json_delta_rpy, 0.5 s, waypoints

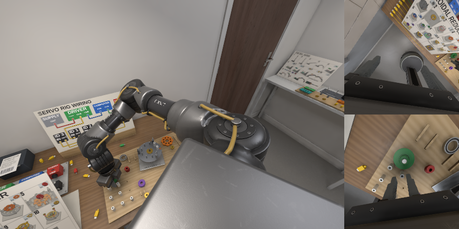R 467 -176 68, 0 0 -100, 32 -95 0, 26. L 521 360 445, 0 0 -100, 0 -100 0, 110. Base. Head -60 42. Camera 92 -72 753, 37 -64 -67, -87 -50 0

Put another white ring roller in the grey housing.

{"right": {"position": {"x": 0.2, "y": -1.6, "z": -26.6}, "rotation": {"roll": -0.1, "pitch": 0.1, "yaw": 0.0}, "grip": 0.09}, "left": {"position": {"x": 0.1, "y": -0.2, "z": 0.1}}}
